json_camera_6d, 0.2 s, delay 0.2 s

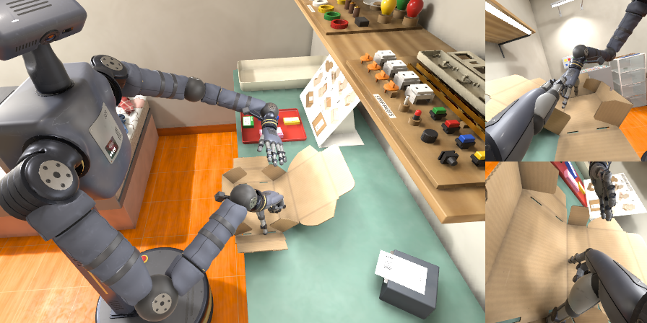R 95 183 970, 32 78 54, 42 -62 66, 71, tips 15 -12 123, 15 106 124, 7 44 74, -10 40 66, -21 39 60. L 69 3 1092, -28 96 9, -28 -17 94, 28, tips 56 -104 74, 27 -144 97, 4 -150 106, -18 -145 97, -39 -122 87. Base. Camera 1664, -4 -73 -68
{"right": {"position": [0.095, 0.183, 0.970], "rotation": [-0.850, -0.015, 0.526, 0.419, -0.625, 0.659], "gripper": 0.071, "thumb": [0.015, -0.012, 0.123], "index": [0.015, 0.106, 0.124], "middle": [0.007, 0.044, 0.074], "ring": [-0.010, 0.040, 0.066], "little": [-0.021, 0.039, 0.060]}, "left": {"position": [0.069, 0.003, 1.092], "rotation": [-0.919, -0.237, -0.314, -0.279, -0.173, 0.945], "gripper": 0.028, "thumb": [0.056, -0.104, 0.074], "index": [0.027, -0.144, 0.097], "middle": [0.004, -0.150, 0.106], "ring": [-0.018, -0.145, 0.097], "little": [-0.039, -0.122, 0.087]}, "base": [0.000, 0.000, 0.000]}

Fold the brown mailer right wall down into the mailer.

{"right": {"position": [0.078, 0.175, 0.970], "rotation": [-0.908, 0.037, 0.418, 0.295, -0.652, 0.698], "gripper": 0.043, "thumb": [0.015, 0.009, 0.125], "index": [0.015, 0.086, 0.126], "middle": [0.007, 0.044, 0.074], "ring": [-0.010, 0.041, 0.066], "little": [-0.021, 0.039, 0.060]}, "left": {"position": [0.067, 0.023, 1.071], "rotation": [-0.911, -0.221, -0.349, -0.317, -0.167, 0.934], "gripper": 0.028, "thumb": [0.056, -0.104, 0.074], "index": [0.027, -0.143, 0.097], "middle": [0.004, -0.153, 0.102], "ring": [-0.018, -0.145, 0.097], "little": [-0.040, -0.124, 0.084]}, "base": [0.000, 0.000, 0.000]}
